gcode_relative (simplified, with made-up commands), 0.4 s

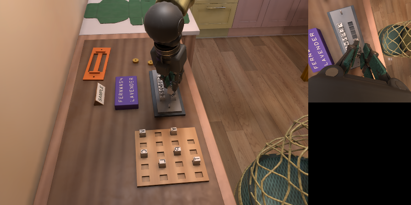R 663 36 95, -11 -32 -94, -95 32 0, 15. Camera 630 606 555, 11 -71 -70, -99 -16 1

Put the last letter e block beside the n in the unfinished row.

G91 G1 X10.1 Y-51.2 Z-3.5 A-0.2 B0.2 C27.9 S10.1
